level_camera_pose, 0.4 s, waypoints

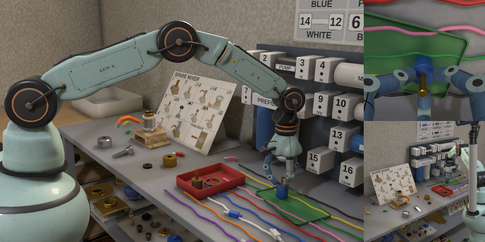R 291 490 1002, 1 100 0, -11 0 99, 24, tips 0 -20 146, 18 10 147, -17 10 146. Base. Camera 547, 0 29 96, 100 1 0
R573622501501600500489500599024t500500500i500500500m500500500 B500500500

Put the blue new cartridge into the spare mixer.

R573622501501600500489500599009t500509501i492495500m507496500
